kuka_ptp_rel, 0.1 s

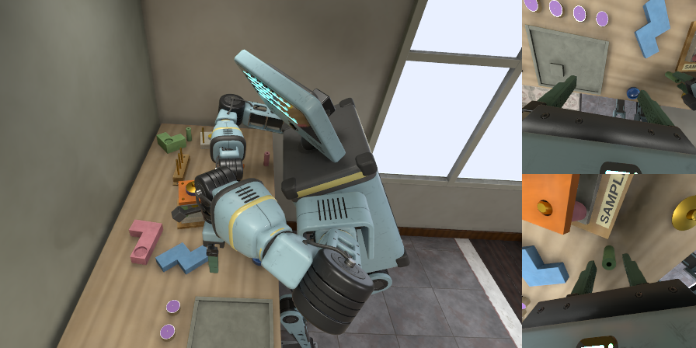R joints 128 8 -95 111 95 -84 143, 368 34 891, 1 0 -100, -64 -76 0, 48. L joints 15 124 38 126 127 -85 50, 365 296 1058, 0 0 -100, 0 -100 0, 110. Torso joints 358. Base. Camera 275 786 1717, 0 -77 -64, -100 -5 7

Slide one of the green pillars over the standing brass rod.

R: PTP_REL {A1 -0.32, A2 -0.09, A3 -1.00, A4 0.02, A5 -0.70, A6 0.87, A7 0.10}
